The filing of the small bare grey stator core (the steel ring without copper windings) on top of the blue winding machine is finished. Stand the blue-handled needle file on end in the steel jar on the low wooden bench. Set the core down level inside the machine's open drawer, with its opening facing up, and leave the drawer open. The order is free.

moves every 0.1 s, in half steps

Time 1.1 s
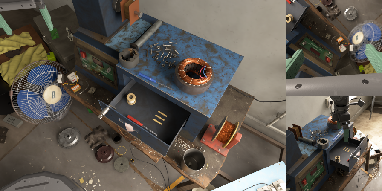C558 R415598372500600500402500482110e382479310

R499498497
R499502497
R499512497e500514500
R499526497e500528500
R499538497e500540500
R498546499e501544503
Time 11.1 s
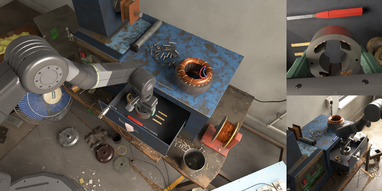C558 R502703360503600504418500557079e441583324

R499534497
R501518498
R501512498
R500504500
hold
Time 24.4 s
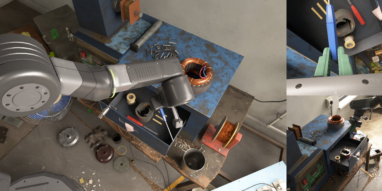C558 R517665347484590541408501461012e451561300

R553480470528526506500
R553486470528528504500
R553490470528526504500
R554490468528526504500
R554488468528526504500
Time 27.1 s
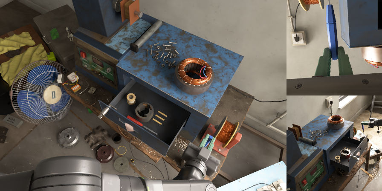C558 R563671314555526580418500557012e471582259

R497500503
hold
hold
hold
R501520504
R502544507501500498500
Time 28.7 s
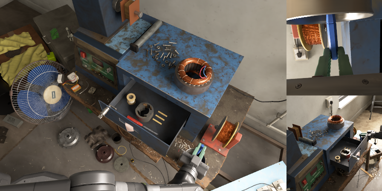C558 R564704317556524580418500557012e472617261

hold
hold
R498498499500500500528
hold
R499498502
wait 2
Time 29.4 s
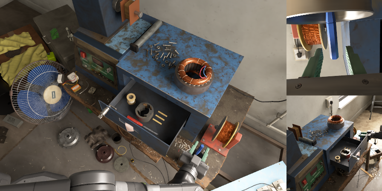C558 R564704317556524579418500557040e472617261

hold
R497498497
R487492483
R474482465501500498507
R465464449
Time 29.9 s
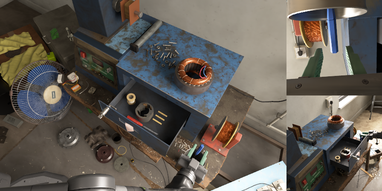C558 R561702312556524579418500558040e473613259

R459448443500498500516
R462434446
R465430456500500500520
R474442467
R482460479
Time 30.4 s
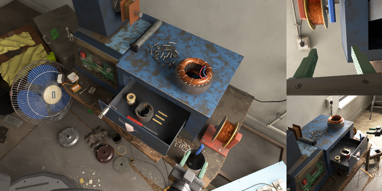C558 R553688301556524579418500558060e473591250

R491480488500498500500
hold
hold
hold
hold
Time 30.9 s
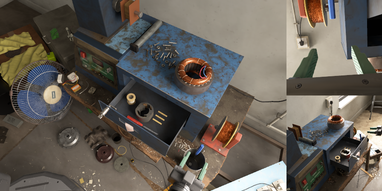C558 R552685299555524580418500557060e472589249

hold
hold
hold
hold
hold
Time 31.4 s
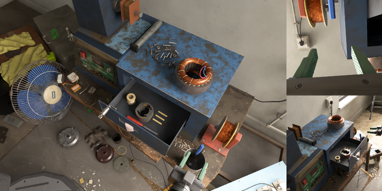C558 R552685299555524580418500557060e472589249

done
